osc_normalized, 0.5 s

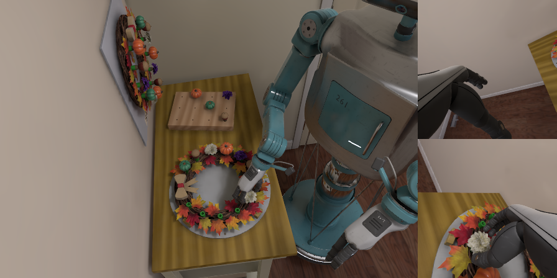R 438 -82 88, 0 0 -100, 100 0 0, 49, tips 15 14 125, 21 78 126, 4 78 126. L 421 250 357, 0 0 -100, -100 0 0, 96, tips 15 12 123, 21 -106 124, 4 -106 125. Base. Camera 743 291 1046, -27 -55 -79, -83 55 -10

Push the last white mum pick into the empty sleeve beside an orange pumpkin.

[0.000, -0.001, -0.060, 0.000, 0.000, 0.000, -0.31, 0.000, -0.015, 0.000, 0.000, 0.021, 0.000, 0.000, 0.021, 0.000, 0.000, 0.000, 0.000, 0.000, 0.000, 0.000, -1.00, 0.000, 0.000, 0.000, 0.000, 0.000, 0.000, 0.000, 0.000, 0.000, 0.000, 0.000, 0.000]
